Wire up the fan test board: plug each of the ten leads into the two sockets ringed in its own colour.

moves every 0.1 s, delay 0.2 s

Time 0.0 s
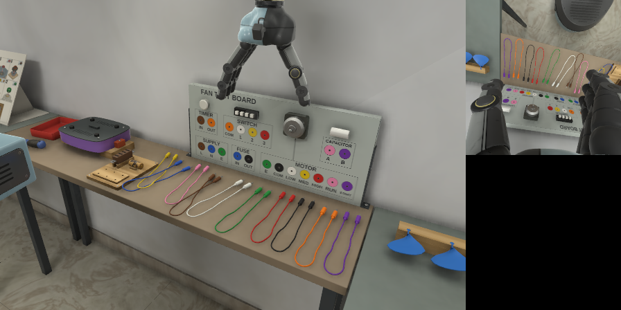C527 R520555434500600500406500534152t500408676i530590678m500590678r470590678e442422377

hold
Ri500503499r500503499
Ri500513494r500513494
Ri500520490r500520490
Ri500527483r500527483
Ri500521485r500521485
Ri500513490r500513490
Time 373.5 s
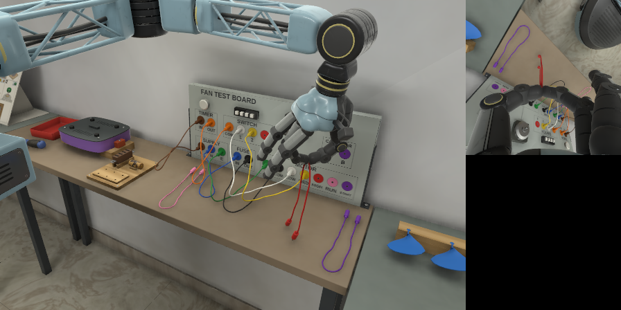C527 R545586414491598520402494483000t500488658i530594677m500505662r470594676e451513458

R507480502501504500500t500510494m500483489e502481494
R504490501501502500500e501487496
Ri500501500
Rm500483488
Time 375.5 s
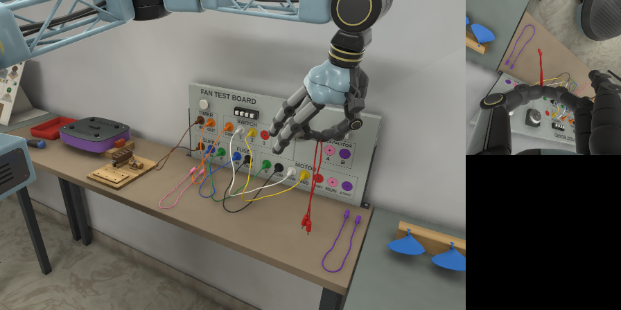C527 R550574415494597522400495491000t500487658i530594677m500505662r470594676e453504455

hold
hold
hold
hold
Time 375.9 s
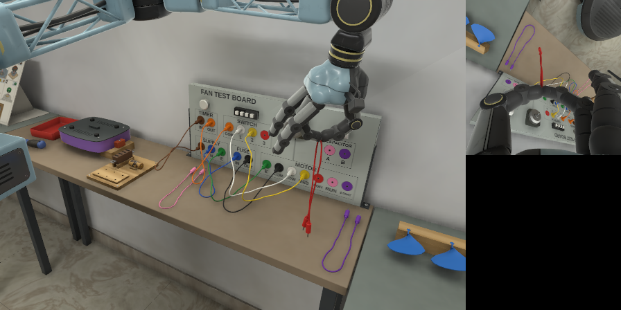C527 R550574415494597522400495491000t500487658i530594677m500505662r470594676e453504455

hold
hold
hold
hold
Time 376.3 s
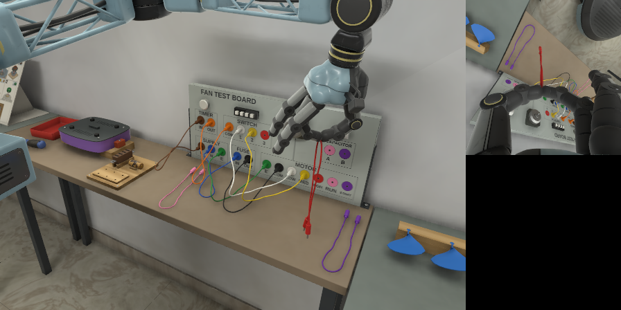C527 R550574415494597522400495491000t500487658i530594677m500505662r470594676e453504455

hold
hold
hold
hold
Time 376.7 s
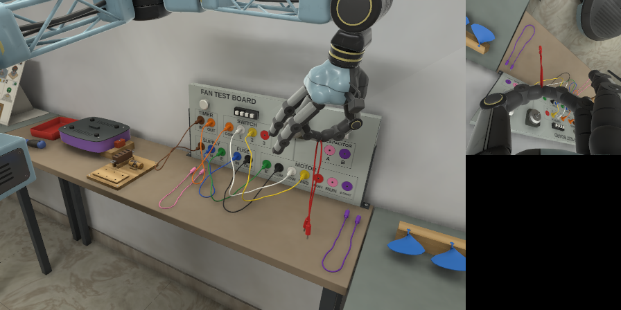C527 R550574415494597522400495491000t500487658i530594677m500505662r470594676e453504455

R502500502500501500500
R504500504500502500500
R506500505500502500500
R506499505499502500500
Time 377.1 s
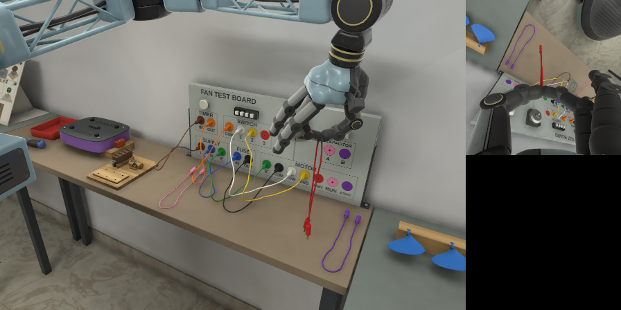C527 R550574415494597522400495492000t500487658i530594677m500505662r470594676e453504455

R507499507499502500500
R509500509500502500500
R511500510500503500500
R512500510500503501500
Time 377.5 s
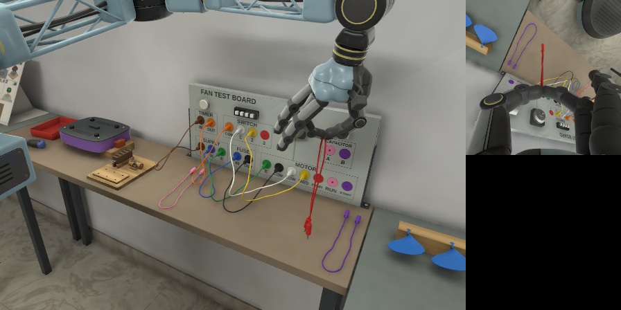C527 R553574418494598521400495495000t500487658i530594677m500505662r470594676e453504455

R511500511500503501500
R511500511500502500500
R511500510500502500500
R510501509499502500500
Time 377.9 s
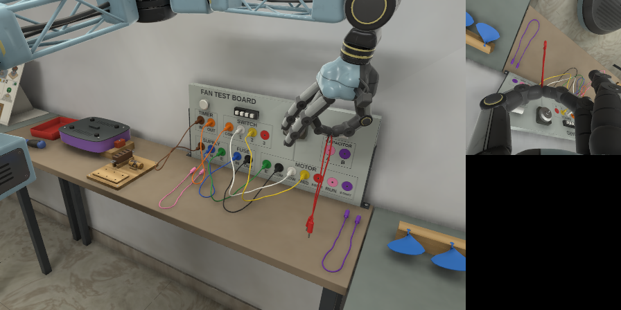C527 R558574422494598521400494499000t500487658i530594677m500505662r470594676e456504454

R509503507499503500500
R507505507
R506507506500502500500
R505509504
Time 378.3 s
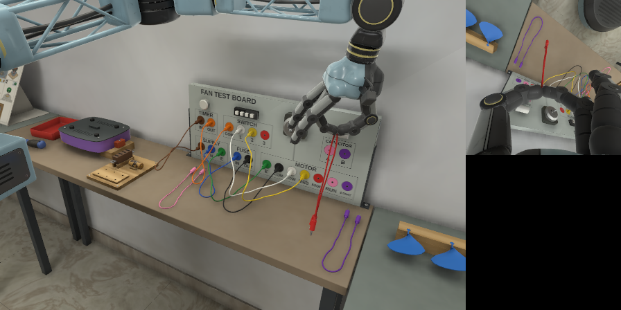C527 R562575426494598520400493503000t500487658i530594677m500505662r470594676e457506453

R503512502e501509501
R501513501e500511502
R497515501
R493516501499500500500
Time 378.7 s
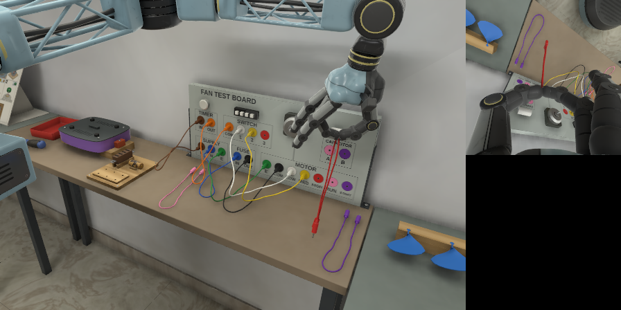C527 R564579427494598520400493504000t500487658i530594677m500505662r470594676e459508452

R487517500498500501500
R482516500497500502500
R478518500497500501500
R475520500497500500500
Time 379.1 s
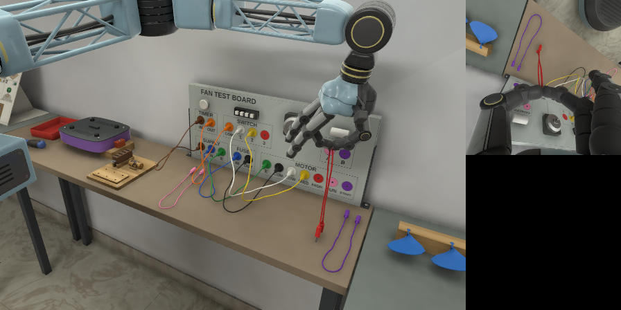C527 R560586427493598518400493504000t500487658i530594677m500505662r470594676e457512454

R472523500497500500500
R472523500498500501500e480516515
R471525499498500501500
R469528499
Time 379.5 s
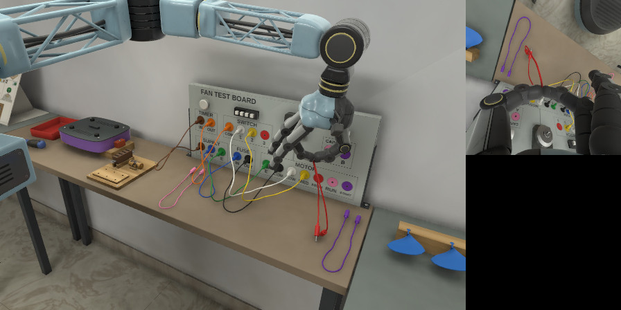C527 R550594427493599515400492504000t500487658i530594677m500505662r470594676e449516460

R466531500
R466532500
R467534499e477516512
R467534500e475518512
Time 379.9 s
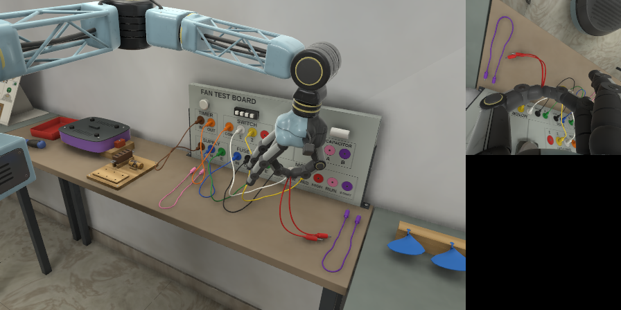C527 R537606427493599514400492505000t500487658i530594677m500505662r470594676e439522466

R467534500e476520511
R468534500t500511493m500481487
R469535499m500483488
R469538499
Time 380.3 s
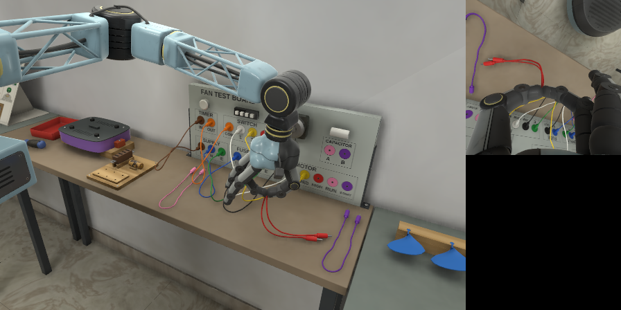C527 R522622427493599514400492505000t500487658i530594677m500505662r470594676e427530472

R471535500e480520506
R473532500
R478527499
R483522500
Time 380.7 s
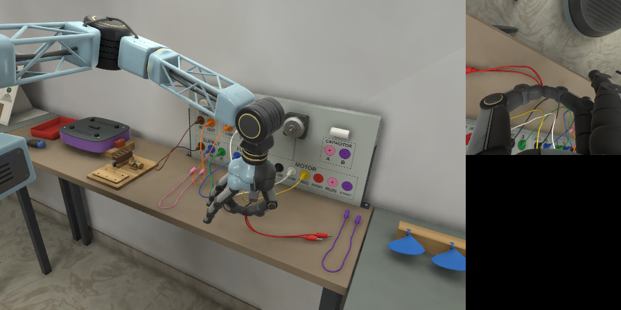C527 R511635426493599514400492505000t500488658i530594677m500505662r470594676e421536474

R486520499
R487519500
R488518500e492512501
R489516500t500510494i500501499m500483489r500501500e492511501
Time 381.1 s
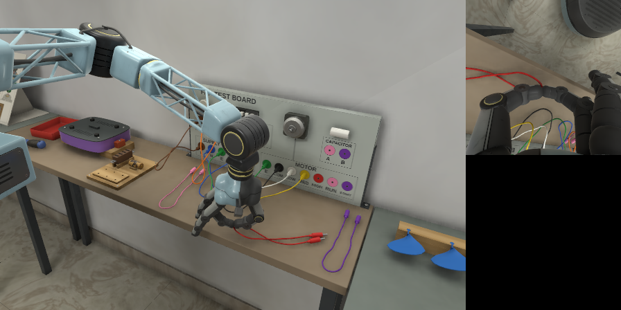C527 R504644426493599513400492505000t500487658i530594677m500505662r470594676e416541475

R493511500t500502497i500508496m500493493r500508496e496508500
R497504500t500489500i500520488m500513498r500520489
Rt500478500i500522486m500526499r500522487
Rt500478501i500519487m500527501r500520487
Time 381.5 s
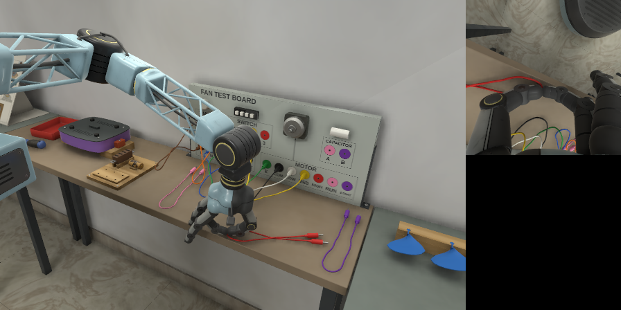C527 R500650426493599513400492505000t500487658i530599674m500506661r470599674e413545476

Ri500512491r500513490
Ri500508494
hold
R500498500t500499500
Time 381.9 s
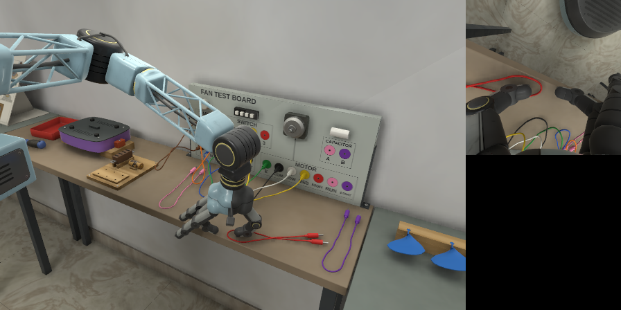C527 R500650426493599513400492505043t500466658i530622659m500532660r470623659e413545476

R500492500
R500486500
R501481500501501500500
R502480500502502500500m500498500
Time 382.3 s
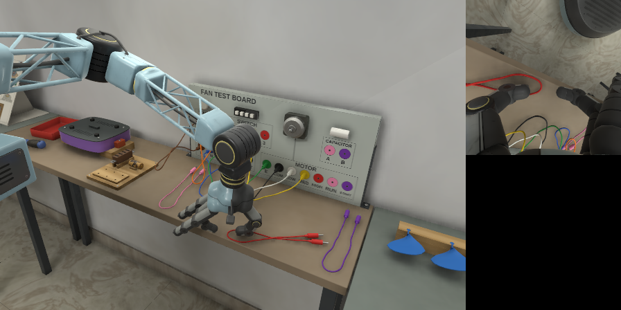C527 R500647426493599513400492505046t500464658i530625657m500534660r470625657e412543476

R504477500505505501500t500499501m500499500e509483499
R506475500508508501500t500504499i500498502m500492497r500499501
R509473500510511501500t500500499i500499500m500498500r500500499
R509474500511512500500t500503499
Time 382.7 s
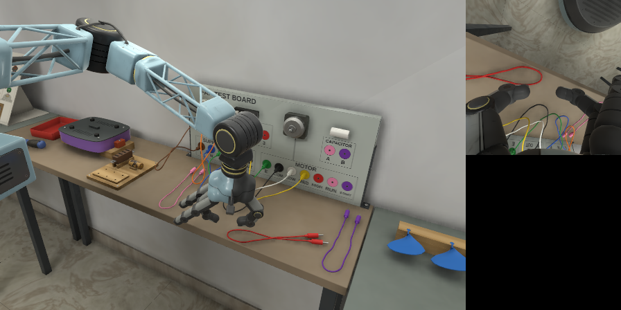C527 R501639426493598518401491509045t500464658i530625657m500532660r470625657e414538476

R508477500510510500500t500502500i500502498m500502501r500502498
R506481500508508500500r500505496
R503489499
R501496499r500502498
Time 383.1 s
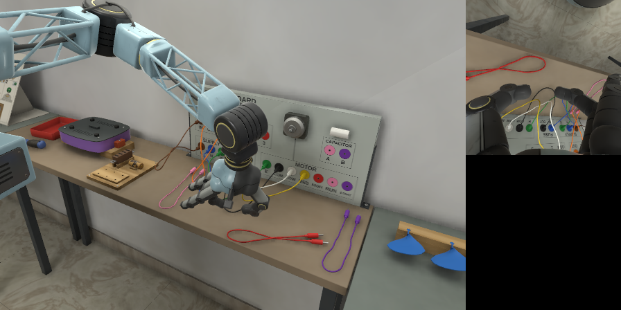C527 R505629427497594533403489522040t500467657i530621660m500530660r470621660e422527474

R500500500500500500500
hold
R501500499500501500500t500502500i500502498m500498500e500502500
R508500495501506499500t500505500m500495500e504503499
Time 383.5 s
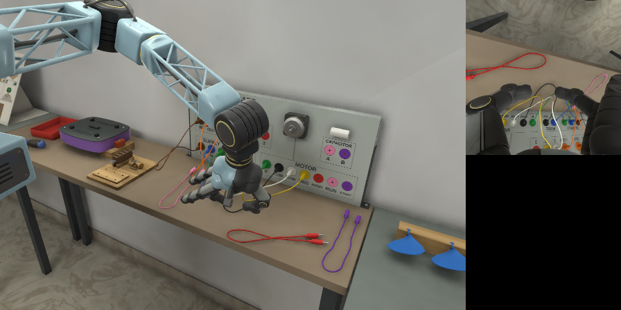C527 R505627427498594535404488525040t500467658i530623659m500531660r470625657e424524473

R516500490501511498500m500495500
R523500485501515498500t500504500m500495500
R525500482501518498500t500503500m500495500
R526499482500519497500t500503500e515499493
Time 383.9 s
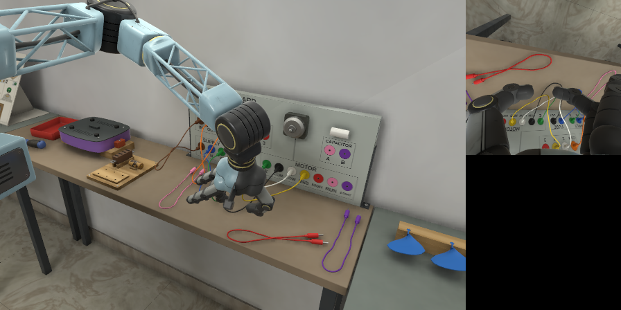C527 R510627424503593536407489534032t500471658i530622659m500526660r470625657e426524473

R526499482500519497500t500503500e513500494
R527500483500518497500t500499500e512500495
R527500483500518497500t500502498i500501499m500494497r500498502e510500496
R528501483499518497500t500501500i500502498m500499500r500500499e509502496
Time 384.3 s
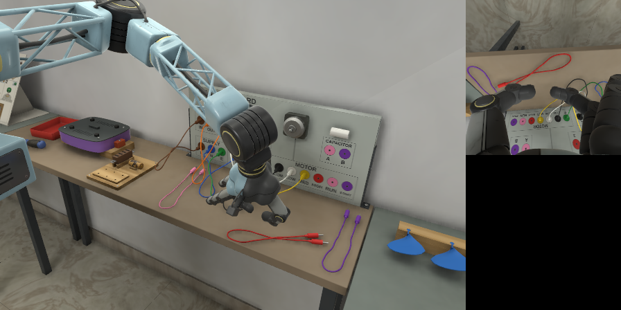C527 R521627417515593534419492558025t500474658i530622659m500522660r470625657e432523470

R528502484499519497500t500501500m500498500r500499500
R528503484499519497500t500502501i500504496m500503502r500501499
R528504484499518497500m500502501
R529505485498518497500i500505496e507505497
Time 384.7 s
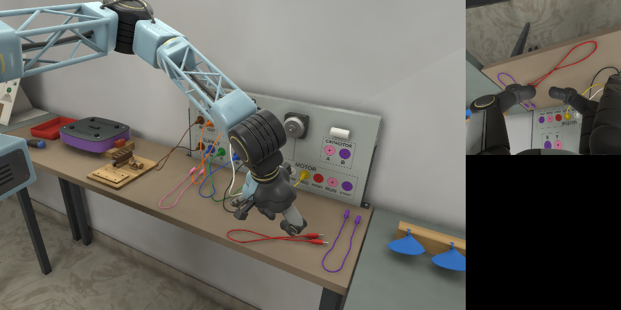C527 R533628410526592528436495577021t500475658i530621660m500520659r470623658e437523468

R530506486498518498500e506508498
R530507486497518498500i500503497
R530508486497518498500
R530509486497519498500
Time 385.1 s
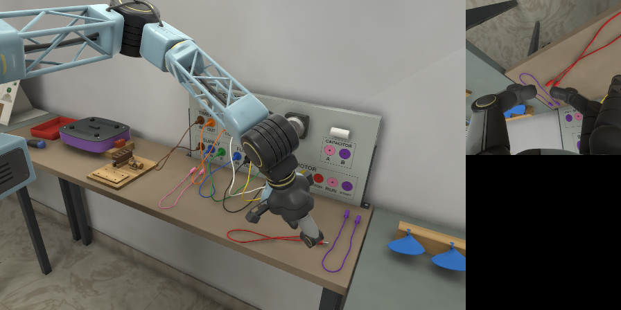C527 R545630404535592518458498591022t500476658i530625657m500521660r470625657e442525465

R531510486497519498500e511509494
R532510487497518498500e511512494
R531510487497518498500e512512493
R526513487497518499500e512511493
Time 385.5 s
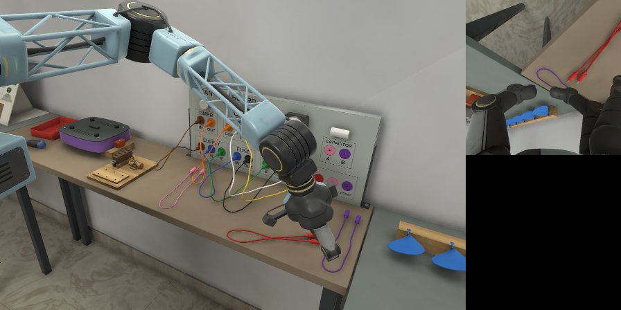C527 R558633398540592505483502599021t500476658i530625656m500521660r470624657e446527463

R521514489497517499500e509513494
R510517492497515499500
R500520496498511499500
R495519498499506500500
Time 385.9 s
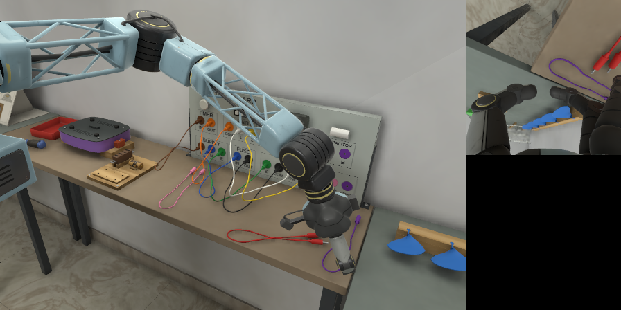C527 R568639392540591491508506599021t500476658i530625656m500521660r470624657e452532460

R497514499499502500500
R495508495
R491504492
R487500488500500500500i500499501
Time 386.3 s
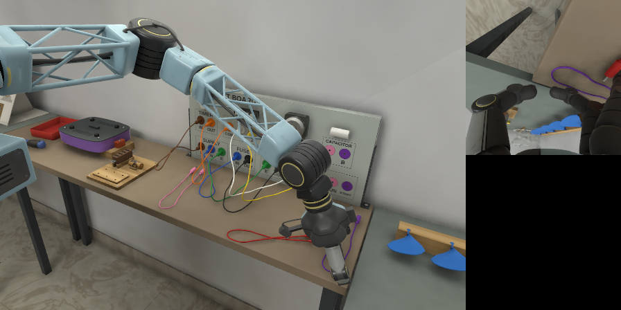C527 R567646391540591487516507598021t500476658i530626656m500521660r470624657e451537460

R487500486
R486500485e498503501
R486500484e498504501
R486500484e498504501
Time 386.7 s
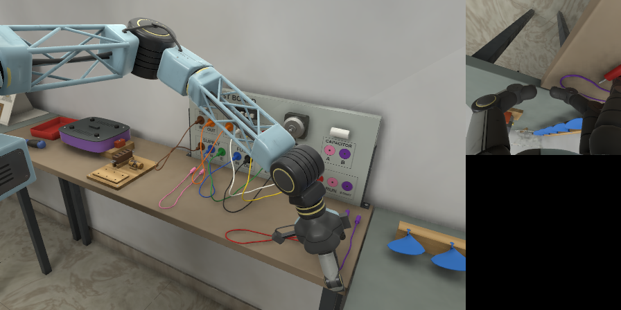C527 R563646386540591487516507598021t500476658i530625656m500521660r470624657e451536460

R487500484
R489499485500500500500
R491496488500500499500
R496489498501498498500
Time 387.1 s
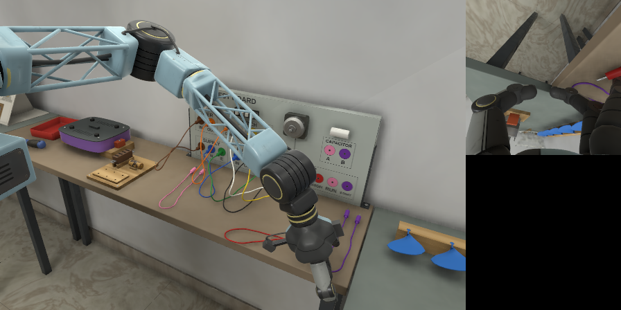C527 R557646380540591487516507598021t500476658i530625657m500521660r470624657e450538460

R501482510503496496500
R502483524503494495500e484495510
R501488534503492493500e476502514
R500492546504490492500e471507516
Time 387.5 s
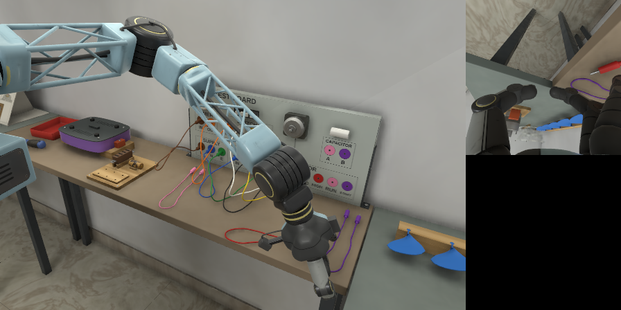C527 R556641380544589491513504599021t500476658i530625657m500521660r470624657e449536461

R498493550505489491500e469508516
R498493552505488491500e467509516
R499493553506488490500e468511514
R499494552506489491500e471514511
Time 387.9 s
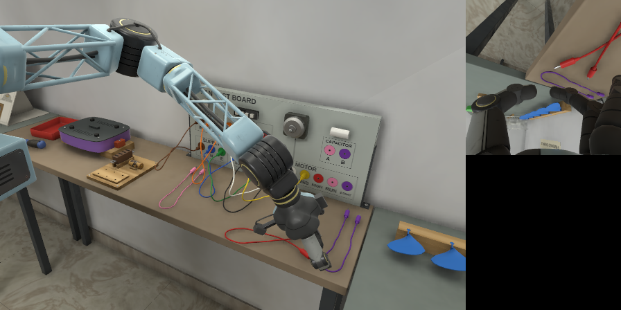C527 R556637399554584503499498600021t500476658i530625657m500521660r470624657e438537467

R499494550506490492500
R498495541506491493500
R499496530505493495500
R500498515503496497500
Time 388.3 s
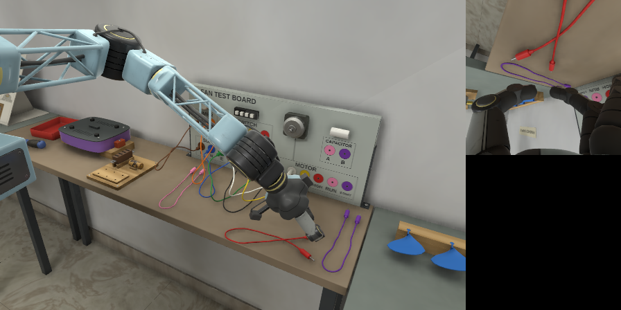C527 R556634421562577518483491598021t500476658i530625657m500521660r470624657e426541472

hold
hold
hold
R499510497500496500500
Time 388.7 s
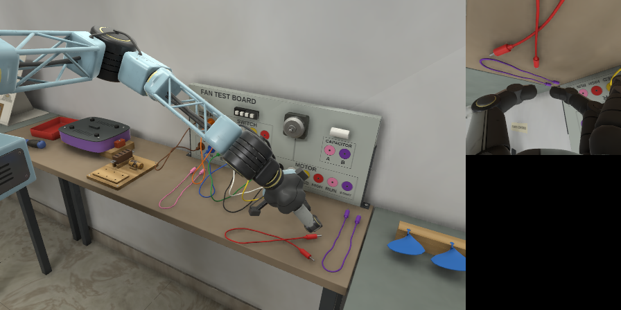C527 R555634427564573523478488597021t500476658i530625657m500521660r470624657e423543473

R498519496499493501500e508523494
R498526494499491501500
R499526495500490501500
R499524496500492500500
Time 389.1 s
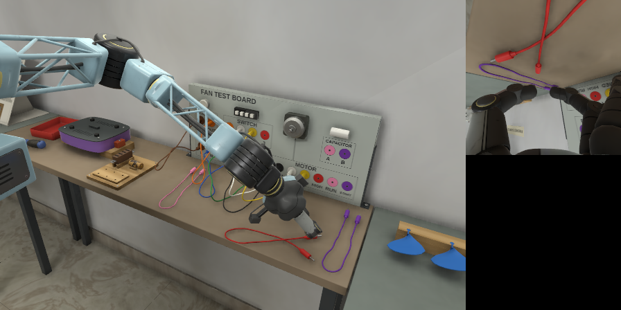C527 R555640425561574528471489595021t500476658i530625657m500521660r470624657e425550471

R500518498
R499510500
hold
hold
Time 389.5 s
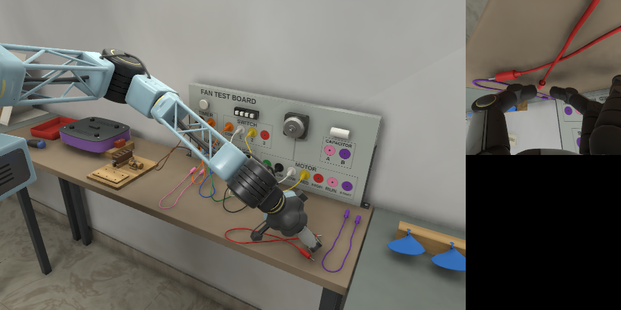C527 R555647424559574532464489593021t500476658i530625657m500521660r470624657e428556469

hold
R499504500
R500508500e500508498
R500510500e500508498
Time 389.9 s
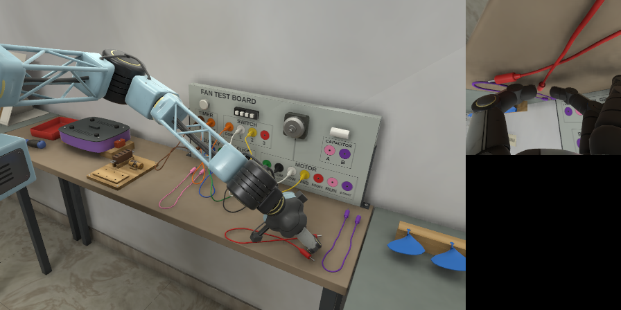C527 R555648424559574532464489593021t500476658i530625657m500521660r470624657e428556469

R500508500e500507498
Rt500501501m500498500e501505498
Rt500503501m500495500
R499506501501500501500m500495500
